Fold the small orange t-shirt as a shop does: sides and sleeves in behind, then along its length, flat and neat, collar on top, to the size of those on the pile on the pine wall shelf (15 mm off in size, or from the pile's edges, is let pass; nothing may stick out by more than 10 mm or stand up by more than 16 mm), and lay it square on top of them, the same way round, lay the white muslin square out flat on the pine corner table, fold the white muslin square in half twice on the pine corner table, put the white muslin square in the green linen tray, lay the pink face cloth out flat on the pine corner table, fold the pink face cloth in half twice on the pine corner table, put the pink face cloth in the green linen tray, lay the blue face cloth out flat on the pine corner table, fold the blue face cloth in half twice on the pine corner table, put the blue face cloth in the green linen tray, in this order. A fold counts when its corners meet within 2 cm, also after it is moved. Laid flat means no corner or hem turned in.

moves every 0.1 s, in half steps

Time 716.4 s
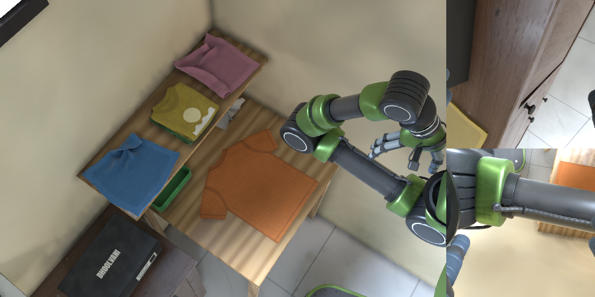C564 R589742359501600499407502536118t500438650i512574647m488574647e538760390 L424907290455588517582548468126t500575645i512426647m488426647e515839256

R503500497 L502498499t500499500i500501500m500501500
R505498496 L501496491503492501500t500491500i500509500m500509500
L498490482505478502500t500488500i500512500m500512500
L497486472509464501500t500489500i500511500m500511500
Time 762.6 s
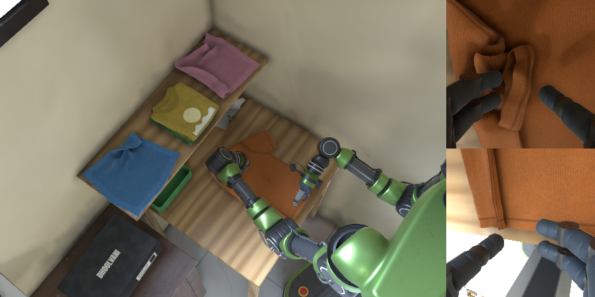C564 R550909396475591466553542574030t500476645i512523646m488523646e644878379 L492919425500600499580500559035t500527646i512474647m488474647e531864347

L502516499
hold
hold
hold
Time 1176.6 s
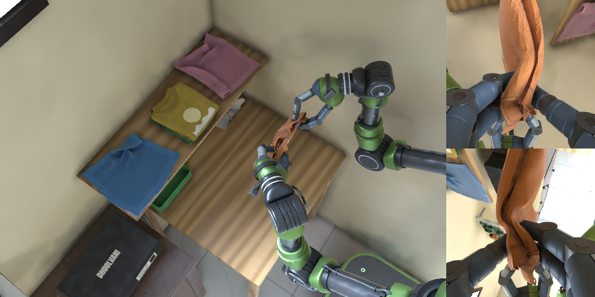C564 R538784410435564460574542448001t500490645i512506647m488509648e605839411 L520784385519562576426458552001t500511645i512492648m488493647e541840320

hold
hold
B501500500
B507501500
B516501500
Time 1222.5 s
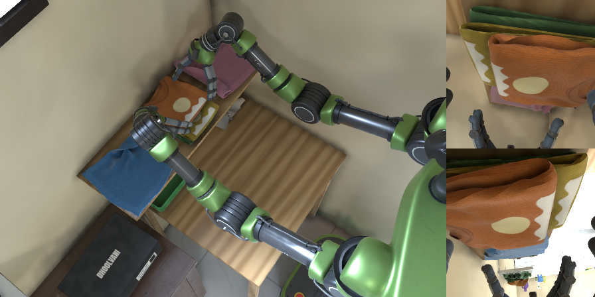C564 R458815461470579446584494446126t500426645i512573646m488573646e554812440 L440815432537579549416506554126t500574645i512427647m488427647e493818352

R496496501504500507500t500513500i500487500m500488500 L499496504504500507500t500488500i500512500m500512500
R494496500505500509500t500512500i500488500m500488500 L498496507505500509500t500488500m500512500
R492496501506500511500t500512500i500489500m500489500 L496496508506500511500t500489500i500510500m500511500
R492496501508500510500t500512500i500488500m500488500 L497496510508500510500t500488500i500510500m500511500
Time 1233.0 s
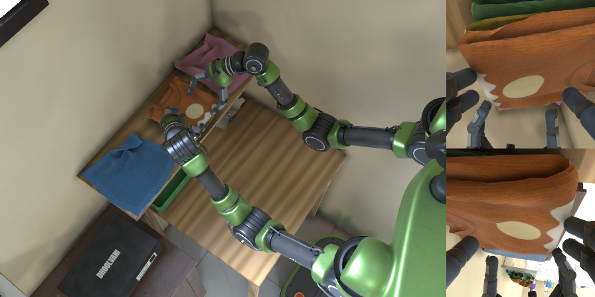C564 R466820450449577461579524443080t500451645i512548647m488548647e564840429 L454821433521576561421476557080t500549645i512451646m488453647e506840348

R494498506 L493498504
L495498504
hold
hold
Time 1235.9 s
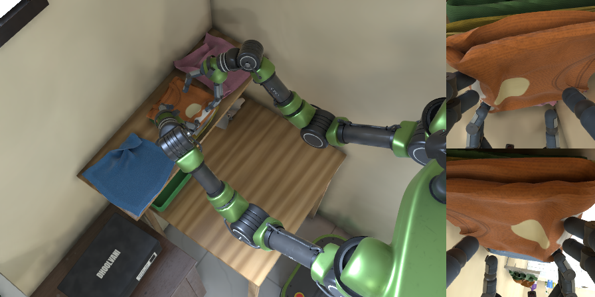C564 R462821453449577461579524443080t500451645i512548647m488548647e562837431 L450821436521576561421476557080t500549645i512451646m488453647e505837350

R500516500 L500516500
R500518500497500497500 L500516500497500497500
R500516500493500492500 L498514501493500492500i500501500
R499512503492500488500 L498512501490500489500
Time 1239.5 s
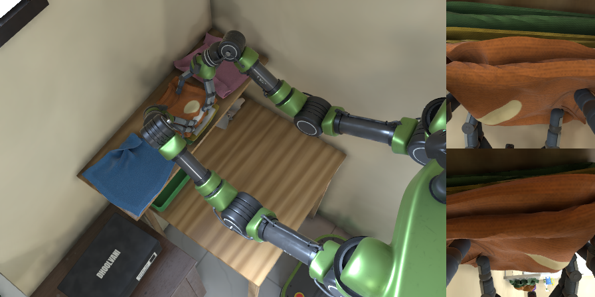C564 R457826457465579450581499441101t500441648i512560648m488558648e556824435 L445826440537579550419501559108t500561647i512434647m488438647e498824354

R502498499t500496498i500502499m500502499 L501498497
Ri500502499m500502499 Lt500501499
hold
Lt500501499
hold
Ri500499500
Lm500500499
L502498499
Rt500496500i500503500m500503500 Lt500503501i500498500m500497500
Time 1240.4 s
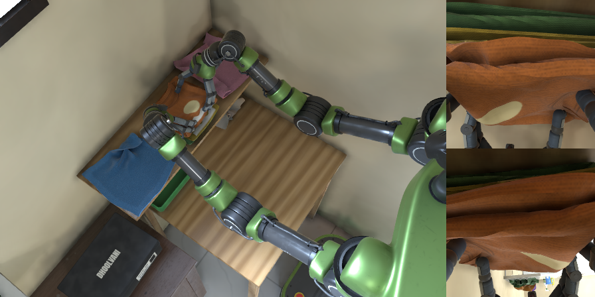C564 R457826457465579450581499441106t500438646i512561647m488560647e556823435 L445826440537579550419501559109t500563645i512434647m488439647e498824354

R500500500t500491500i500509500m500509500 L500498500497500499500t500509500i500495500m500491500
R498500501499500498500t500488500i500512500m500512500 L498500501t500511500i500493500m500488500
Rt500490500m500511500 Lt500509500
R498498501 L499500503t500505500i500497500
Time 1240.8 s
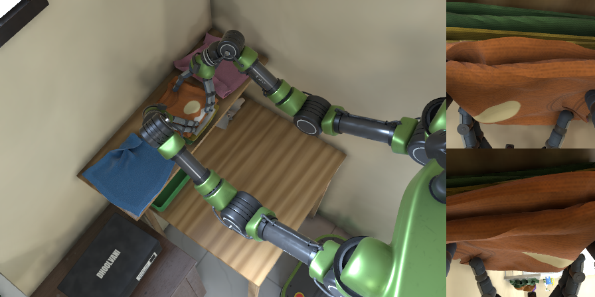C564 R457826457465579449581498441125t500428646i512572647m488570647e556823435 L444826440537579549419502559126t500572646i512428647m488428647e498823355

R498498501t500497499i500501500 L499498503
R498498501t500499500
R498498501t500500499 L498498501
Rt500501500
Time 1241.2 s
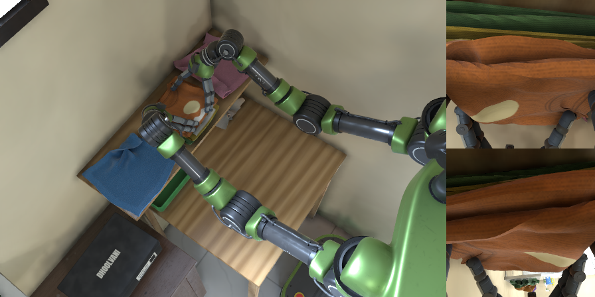C564 R456826458466579449581498441126t500424645i512574647m488574647e555822435 L444826441537579549419502559126t500575646i512426646m488426647e498822355

R500498500 L500498500
R500498500501500502500 L500498500
hold
hold
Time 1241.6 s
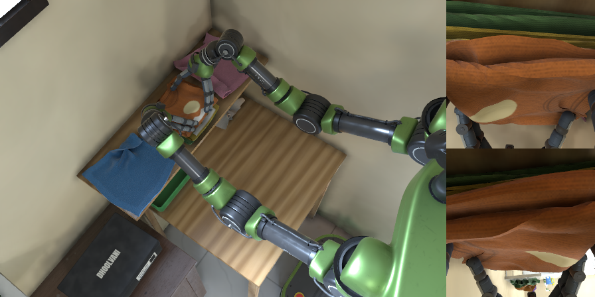C564 R456826458465579449581498441126t500425645i512574647m488574647e555822436 L443826441537579549419502559126t500575646i512426646m488426647e497821355

hold
R504496499504500505500 L503494497504500505500
R506492498508500510500 L505492496508500510500
R507488496509500514500 L507488496511500515500
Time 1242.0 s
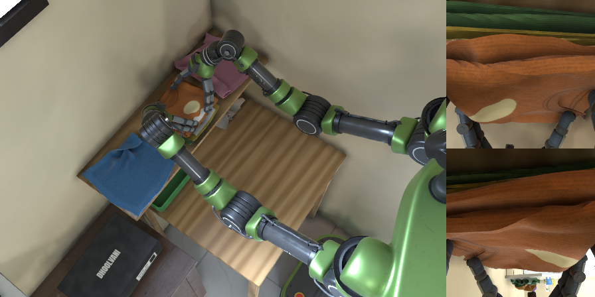C564 R456826458463579451581502441126t500425645i512574647m488574647e556823435 L443826441535579550419499559126t500575646i512426646m488426647e498822355

R507486496510500516500 L507486496512500517500
R506484494511500515500 L507484496512500517500
R507486496511500515500 L507486496511500515500
R508488493508500512500 L509488495508500512500
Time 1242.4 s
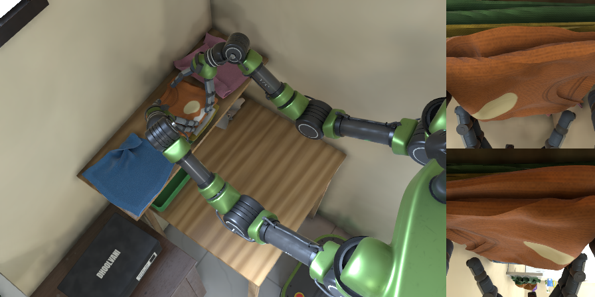C564 R456824458456578456580512442126t500425645i512574647m488574647e558827434 L444824441528578555419488558126t500575646i512426646m488426647e500827353

R510492492505500509500 L510492492
R514494491 L514494491504500505500
R514494491503500503500 L513496489
R515496489 L515496489
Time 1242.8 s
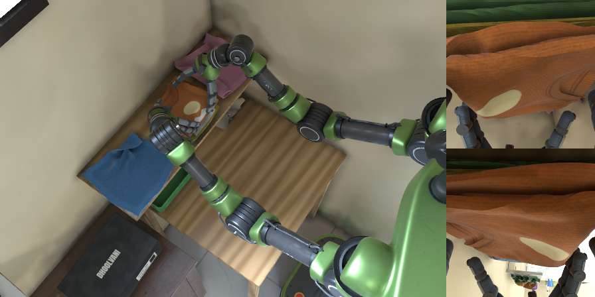C564 R458823457454578458580516442126t500425645i512574647m488574647e559830433 L446823439526578557420484558126t500575646i512426646m488426647e501830352

R515496489 L515496489503500501500
R515496489501500504500 L514494491
R514494491 L514496491503500503500
R514496491501500504500 L514496491
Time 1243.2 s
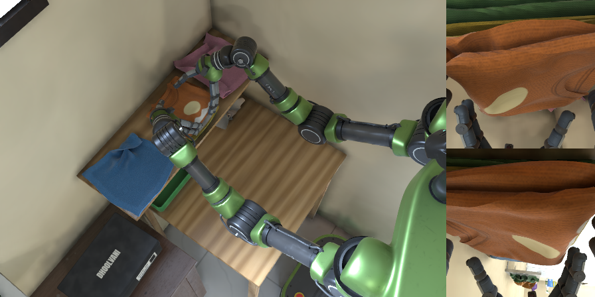C564 R460822455453578458580517442126t500425645i512574647m488574647e560833432 L447823438525578558420483557126t500575646i512426646m488426647e502833351

R514494491 L516494490
R512486492 L514484491
R510476492 L510474492
R508468493 L508468493
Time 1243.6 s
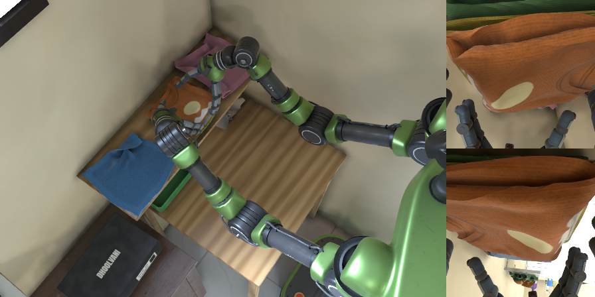C564 R461820454452577458580518442126t500425645i512574647m488574647e561834432 L449821437525577558420482557126t500575646i512426646m488426647e503834351

R508464493 L506464494
R507460496 L505460496
R505456496 L505456496
R504452499 L504452499
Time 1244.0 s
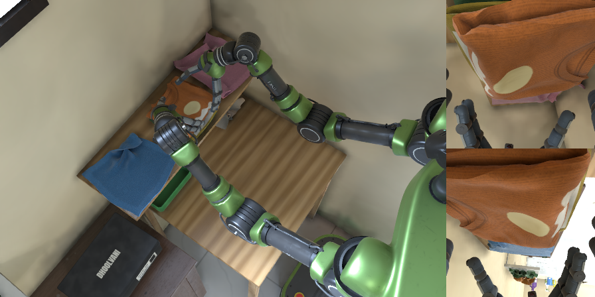C564 R462814454452577458580518442126t500425645i512574647m488574647e559831433 L449815437525577558420482557126t500575646i512426646m488426647e501831352

R502452499 L504452499
R502466499 L504466499
hold
R503490497
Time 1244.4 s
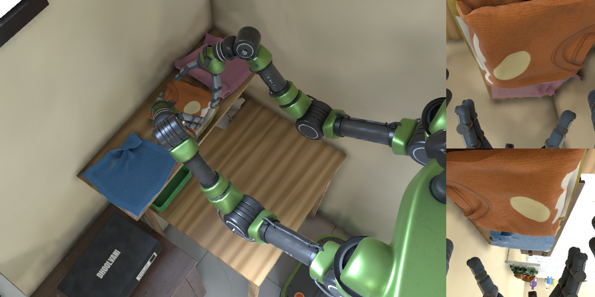C564 R462809454452577458580518442126t500425645i512574647m488574647e558827434 L450810437525578558420482557126t500575646i512426646m488426647e500827353

hold
hold
hold
R491502511 L486500503
R481504525 L469504508
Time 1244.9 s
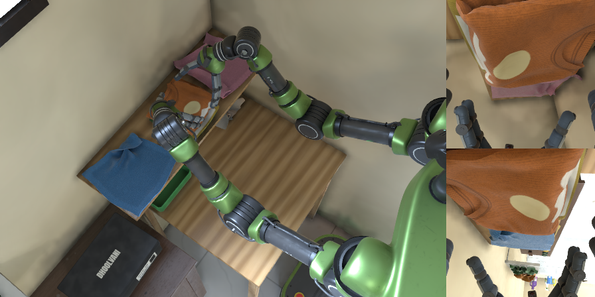C564 R462809454452577458580518442126t500425645i512574647m488574647e557827434 L449810437525577558420482557126t500575646i512426646m488426647e500827354

R472508535 L456506513
R467508541 L450508515
R467508541 L448508515
R471508537 L451510512
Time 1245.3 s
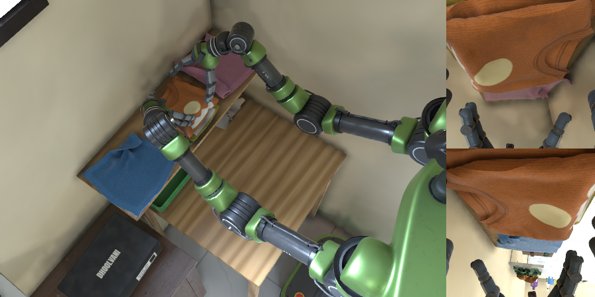C564 R456811460453577458580518442126t500425645i512574647m488574647e556822436 L442811439525578558420483558126t500575646i512426646m488426647e497822354

R481516525 L467516507
R492526513 L484526501
R501534502 L497532499501500502500
R504538499 L505536496
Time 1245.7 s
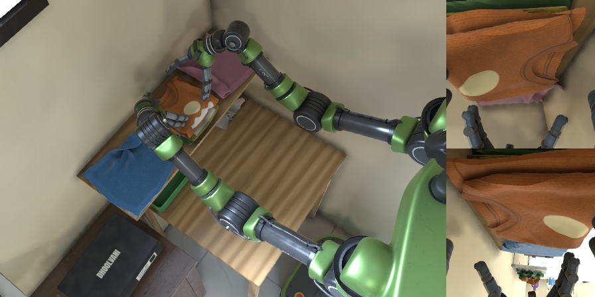C564 R454814463453577458580518442126t500425645i512574647m488574647e556821437 L437815440525578558420482558126t500575646i512426646m488426647e496821353

R505532496 L507532496
R507526496 L507528496
R507520496 L507520496
R506516494 L507516496
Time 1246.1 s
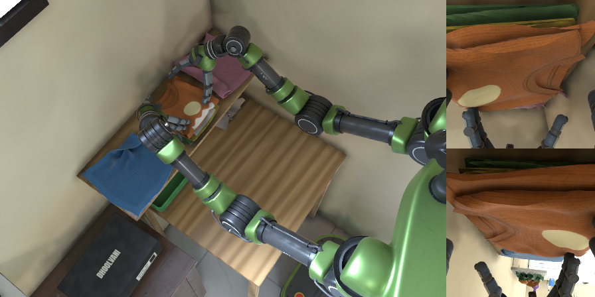C564 R454819463452577458580518442126t500425645i512574647m488574647e557824436 L438819440524577558420482558126t500575646i512426646m488426647e497825352

R506516494 L507516496
R506516494 L507516496
R509512495 L509512495
R509506495 L509506495
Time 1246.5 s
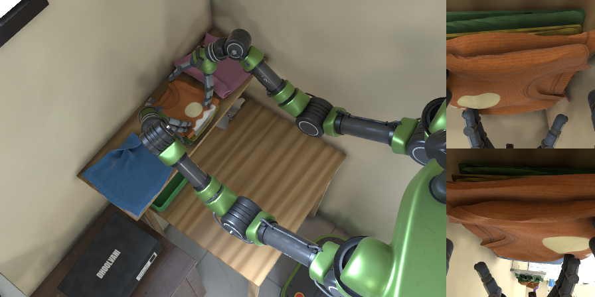C564 R455822462452577458580518442126t500425645i512574647m488574647e558827436 L439822439524577558420482558126t500575646i512426647m488426647e498827352

R509502495 L508504493
R509498495 L508500493
R509490495 L509492495
R507478496i500502499 L507482496
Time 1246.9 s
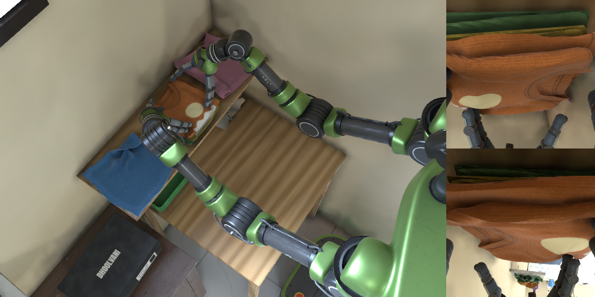C564 R456822462452577458580518442126t500425645i512573647m488574647e559827435 L439822439525578558420482558126t500575646i512428647m488426647e498827352

R507470496 L507472496i500497499
R505464496 L507464496i500497499
R505460496 L505460496
R503458497 L504458499i500499500
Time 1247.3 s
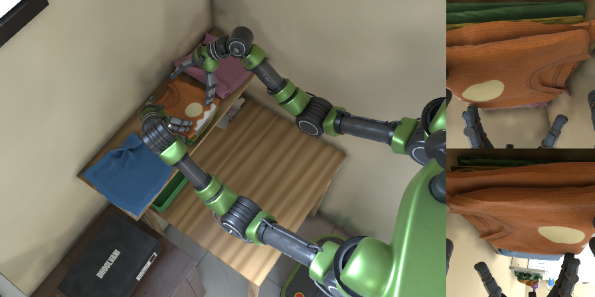C564 R457817462452577458580518442126t500425645i512575646m488574647e558826436 L440817438524578558420482558126t500575646i512426647m488426647e498826352

R503458497i500499500 L504458499i500501500
R501462497 L504462499i500501500
R501470497 L503470497
hold
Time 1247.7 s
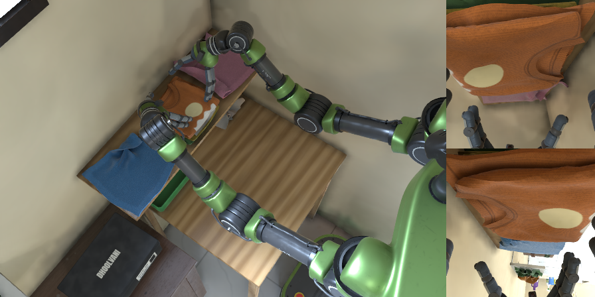C564 R457811461452577458580518442126t500425645i512574646m488574647e556822437 L440811438524578558420482558126t500575646i512426647m488426647e496822353

hold
hold
L502498499
hold
R507498496501500502500t500504500i500495500m500496500 L505498496t500496500i500504500m500504500
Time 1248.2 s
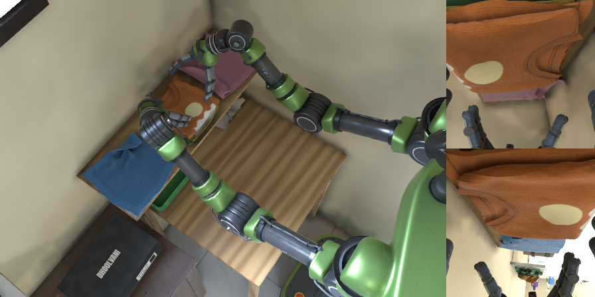C564 R456810461452577458580518442126t500425645i512573646m488574647e556822437 L440811438524578558420482558126t500575646i512426647m488426647e496822353

R526492485502498506500t500512500i500487500m500488500 L523492480505500502500t500488500i500512500m500512500
R549486471502498512500t500512500 L541486459510500505500i500512500
R569482460503498514500t500511500i500489500m500490499 L557482443513500508500t500490499i500511499m500511499
R577480453503496516500t500511500i500488500m500490499 L565480436515502507500t500490499i500511499m500511499
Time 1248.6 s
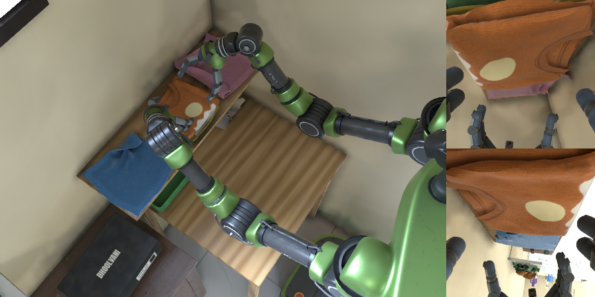C564 R463809457448575459579523443104t500439646i512559647m488560647e559828436 L446809433522575562421477556105t500562646i512440647m488440647e498828351

R581482451503496516500t500511500i500488500m500489500 L568484433515502507500t500489500i500512500m500511500
R581488451503496516500t500511500i500488500m500488500 L565488431515502507500t500488500i500513500m500512500
R581494453503496516500t500511500i500488500m500488500 L562494428513502506500t500488500i500513500m500513500
R581500453503496514500t500511500i500488500m500489500 L562500428513502506500t500489500i500512500m500512500
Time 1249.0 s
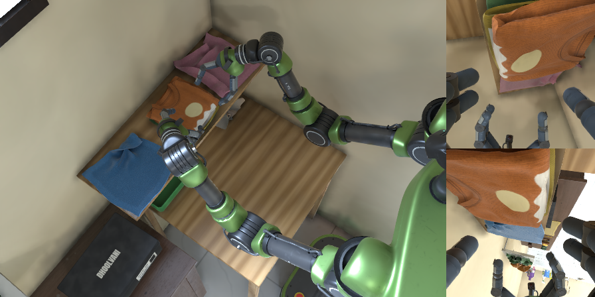C564 R475807450442571460577531445077t500452646i512545647m488547647e565838433 L455807422519571568422469555076t500548646i512455646m488454646e502839345

R581506451502496512500t500511500i500488500m500488500 L563506426513504506500t500488500i500512500m500512500
R581512451502498512500t500511500i500488500m500488500 L561512424511504507500t500488500i500512500m500512500
R581514451502498512500t500512500i500488500m500488500 L560514422510504505500t500488500i500512500m500512500
R581516451502498512500t500511500i500495500m500489500 L560516422510504505500t500489500i500505500m500506500
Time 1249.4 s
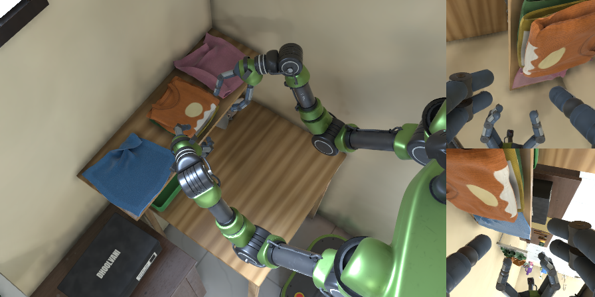C564 R488808443438568460575537446051t500465646i512532647m488534647e573848429 L465809411518567572424463554050t500535646i512468646m488467647e508849337

R581518451501496510500t500505500i500495500m500495500 L560518421510504505500t500495500i500505500m500505500
R581518453501496510500i500498500m500499500 L560518422510502505500t500499500i500501500m500501500
R581518453503498509500t500506498i500493499m500496499 L558518423510502505500t500494498i500506499m500506499
R581518453503498509500t500501500i500499500m500499500 L560518422510502505500t500498500i500502500m500503500
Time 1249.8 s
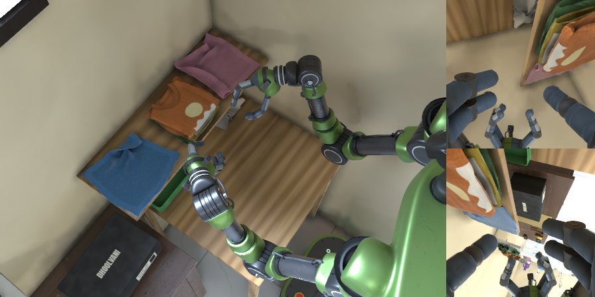C564 R500811436435564460574543447040t500471645i512527646m488529646e582857425 L473812399516563576426457552040t500529645i512472646m488471646e514858328

R581520451503498509500t500506499i500497499m500496499 L558518423508504506500t500494499i500503500m500504500
R578518455501498510500t500499500i500502500m500499500 L557518426508504506500t500501501i500499501m500500501
R556512466i500501500 L543512445
R533506480501498504500m500501500 Li500499500m500499500
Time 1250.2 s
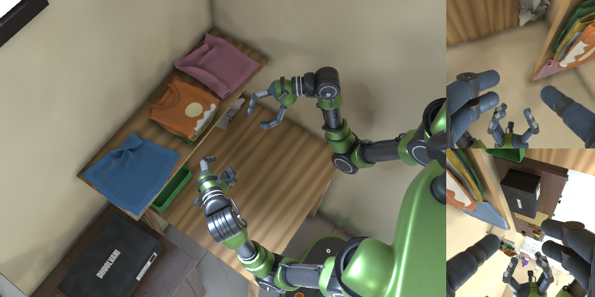C564 R511814429432561461572547448039t500471645i512527646m488527646e592864419 L481814388516560578428453551039t500528646i512472647m488472647e522864320

R514502491501498502500
L503502497
R502500499
hold
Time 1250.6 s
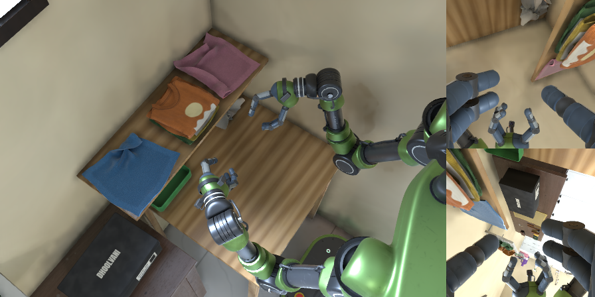C564 R511814429432561460572547449040t500471645i512528646m488528646e593865418 L482815388516560578428453551039t500529646i512472646m488472647e522865319

B499500500
B490500500
B476499500
B463498500
